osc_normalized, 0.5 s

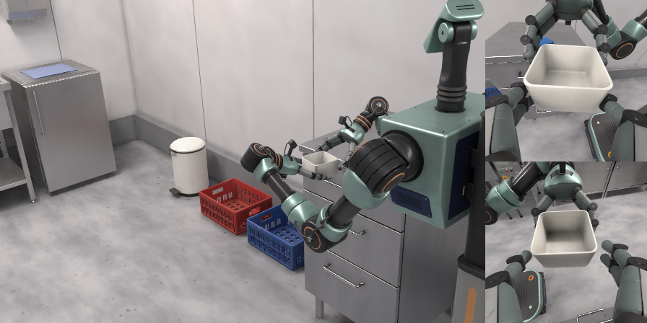R 500 -65 106, 15 80 -58, 98 -19 0, 106, tips 0 -62 146, 12 61 147, -12 61 147. L 511 0 80, -17 -89 -43, -98 19 0, 84, tips 0 52 145, 12 -49 146, -12 -49 146. Camera -590 1101 809, 74 -55 -40, -62 -79 -6

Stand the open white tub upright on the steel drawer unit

[0.012, 0.075, -0.031, 0.002, 0.014, 0.001, -0.49, 0.000, 0.035, 0.001, 0.000, -0.043, -0.001, 0.000, -0.033, -0.001, 0.000, 0.000, 0.000, 0.000, 0.000, 0.000, -0.10, 0.000, 0.000, 0.000, 0.000, 0.000, 0.000, 0.000, 0.000, 0.000]
